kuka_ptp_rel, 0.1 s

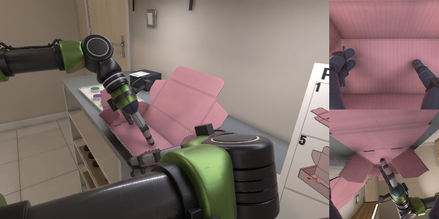R joints 6 -2 86 64 -52 170, 511 -73 52, 1 85 -53, -100 2 0, 126, tips 0 -102 128, 12 101 129, -12 102 129. L joints -10 -3 96 38 -73 79, 524 89 22, 41 -1 -91, -11 -99 -5, 106, tips 0 62 146, 12 -61 147, -12 -61 147. Torso joints 747. Base. Camera 277 -332 313, 56 71 -42, 80 -60 5

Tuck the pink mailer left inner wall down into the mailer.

R: PTP_REL {A1 -1.18, A2 0.06, A3 -0.83, A4 0.35, A5 1.39, A6 -0.27}
L: GRIP(108.2)
